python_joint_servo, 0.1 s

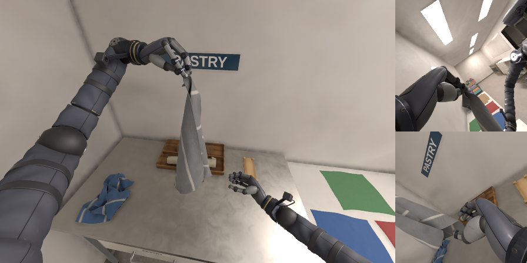R joints 26 42 -59 86 15 22 119, 538 -73 1100, 5 100 0, 100 -5 0, 35, tips 15 22 124, 21 72 125, 4 72 125, -13 72 122, -27 74 109. L joints 82 30 -40 61 145 -89 -55, 544 112 1531, -21 -76 -61, 16 59 -79, 0, tips 13 -51 122, 23 -50 126, 4 -49 125, -13 -47 122, -28 -49 109. Torso joints 929. Base. Head 9 37. Camera 136 13 1654, 79 12 -60, 15 -99 0
right.servo_j([0.446, 0.730, -1.021, 1.510, 0.259, 0.381, 2.084])
right.gripper.move(0.035)
right.move_thumb(0.015, 0.022, 0.124)
right.move_index(0.021, 0.072, 0.125)
right.move_middle(0.004, 0.072, 0.125)
right.move_ring(-0.013, 0.072, 0.122)
right.move_little(-0.027, 0.074, 0.109)
left.servo_j([1.426, 0.523, -0.693, 1.068, 2.527, -1.553, -0.964])
left.gripper.move(0.000)
left.move_thumb(0.013, -0.051, 0.122)
left.move_index(0.023, -0.050, 0.126)
left.move_middle(0.004, -0.049, 0.125)
left.move_ring(-0.013, -0.047, 0.122)
left.move_little(-0.028, -0.049, 0.109)
torso.move(0.929)
base.move(0.000, 0.000, 0.000)
head.move(0.149, 0.648)

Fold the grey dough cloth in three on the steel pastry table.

right.move_thumb(0.015, 0.021, 0.125)
right.move_index(0.021, 0.071, 0.125)
left.servo_j([1.428, 0.523, -0.693, 1.066, 2.528, -1.554, -0.963])
left.move_thumb(0.018, -0.073, 0.110)
left.move_index(0.019, -0.032, 0.117)
left.move_middle(0.005, -0.041, 0.121)
left.move_little(-0.028, -0.050, 0.109)
